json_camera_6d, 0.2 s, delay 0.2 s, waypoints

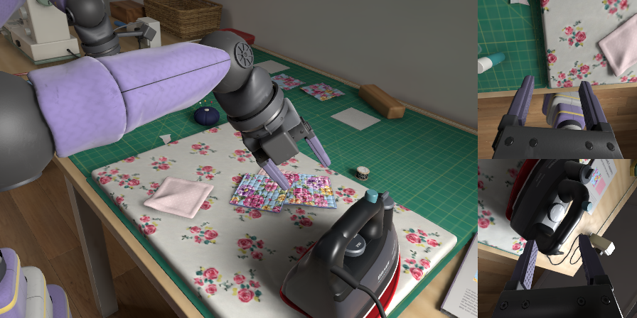R 82 13 503, 55 65 53, 82 -51 -24, 50. L -241 -135 803, 18 75 64, 50 49 -71, 54. Camera 530, 5 -83 -55
{"right": {"position": [0.082, 0.013, 0.503], "rotation": [-0.114, -0.567, 0.816, 0.825, -0.512, -0.241], "gripper": 0.050}, "left": {"position": [-0.241, -0.135, 0.803], "rotation": [0.846, -0.451, 0.286, 0.502, 0.488, -0.714], "gripper": 0.054}}

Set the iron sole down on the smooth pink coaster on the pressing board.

{"right": {"position": [0.111, 0.028, 0.513], "rotation": [0.118, -0.730, 0.673, 0.757, -0.373, -0.537], "gripper": 0.050}, "left": {"position": [-0.246, -0.145, 0.808], "rotation": [0.846, -0.452, 0.283, 0.502, 0.497, -0.708], "gripper": 0.054}}
